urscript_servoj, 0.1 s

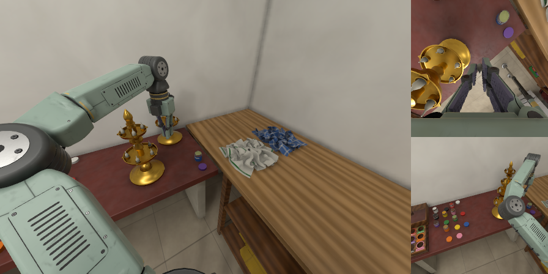R joints -41 118 81 84 63 101 -10, 746 -54 248, -1 0 -100, -61 -79 1, 11. Torso joints 600. Base. Camera 238 -32 566, 76 -30 -58, -36 -93 0
servoj([-0.7218, 2.0522, 1.4137, 1.4609, 1.0928, 1.7619, -0.1712])
rq_move(233)
set_torso([0.600])
set_base([0.000, 0.000, 0.0000])

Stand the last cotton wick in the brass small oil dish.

servoj([-0.5994, 2.1082, 1.4550, 1.2694, 1.0788, 1.8218, -0.2597])
rq_move(235)
set_base([0.000, 0.000, 0.0001])
